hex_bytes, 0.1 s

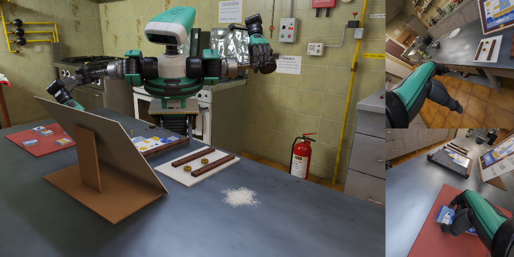R -506 441 1294, 21 95 21, 72 -1 -69, 30, tips 16 13 124, 15 73 125, 7 44 72, -10 40 63, -21 40 57. L 263 161 1256, 1 99 -16, -3 16 99, 96, tips 15 12 123, 21 -106 124, 4 -106 125, -13 -107 122, -28 -104 102. Base. Camera 468, 0 34 94, 100 1 0

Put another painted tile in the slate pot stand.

84C856773800800800D718008008008008008008008007F38007FF7EF80A80E7EE800800800800800800000800800800800800800800800800800800800800800800800800800
